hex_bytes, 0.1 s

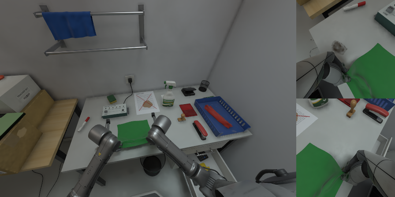R 14 684 335, -65 76 -4, 74 64 20, 0, tips 18 45 134, 25 55 136, 6 51 135, -11 52 131. L -181 685 299, 62 76 20, 76 -64 8, 0, tips 17 -45 135, 28 -55 136, 6 -55 136, -11 -51 131. Base. Head -11 43. Camera 1476, 0 68 73, 100 0 0

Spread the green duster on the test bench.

7EF814815800800800FFF8008008008008008008008008008008008007EF7F3813800800800FFF800800800800800800800800800800800800800800800800800
